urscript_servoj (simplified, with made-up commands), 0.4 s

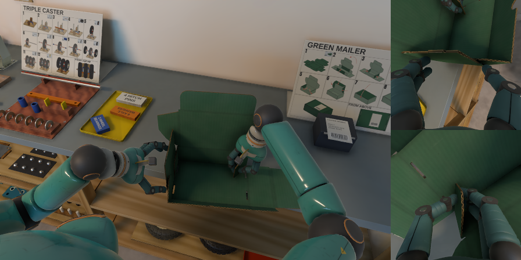R joints 65 47 -38 81 73 -95 -31, 549 -210 893, 4 18 -98, 35 92 18, 0, tips 0 -3 141, 12 10 147, -12 8 145. L joints 42 20 -33 133 20 -97 71, 431 3 962, 62 -41 -67, -79 -28 -55, 98, tips 0 60 145, 12 -55 147, -12 -55 147. Torso joints 472. Base. Camera 3 -207 1551, 71 19 -68, 28 -96 2
right: servoj([1.1276, 0.8160, -0.6603, 1.4191, 1.2774, -1.6520, -0.5423])
right: rq_move(255)
right: set_thumb([0.000, -0.003, 0.141])
right: set_index([0.012, 0.010, 0.147])
right: set_middle([-0.012, 0.008, 0.145])
left: servoj([0.7342, 0.3447, -0.5727, 2.3273, 0.3499, -1.6953, 1.2324])
left: rq_move(57)
left: set_thumb([0.000, 0.060, 0.145])
left: set_index([0.012, -0.055, 0.147])
left: set_middle([-0.012, -0.055, 0.147])
set_torso([0.472])
set_base([0.000, 0.000, 0.0000])

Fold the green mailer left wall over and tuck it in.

right: servoj([1.1230, 0.8013, -0.6761, 1.3933, 1.2737, -1.6508, -0.5542])
right: set_thumb([0.000, 0.020, 0.127])
right: set_index([0.012, -0.016, 0.133])
right: set_middle([-0.012, -0.016, 0.134])
left: servoj([0.7223, 0.3252, -0.5823, 2.3577, 0.3668, -1.7390, 1.2493])
left: rq_move(16)
left: set_thumb([0.000, 0.068, 0.146])
left: set_index([0.012, -0.068, 0.147])
left: set_middle([-0.012, -0.066, 0.147])
set_torso([0.471])
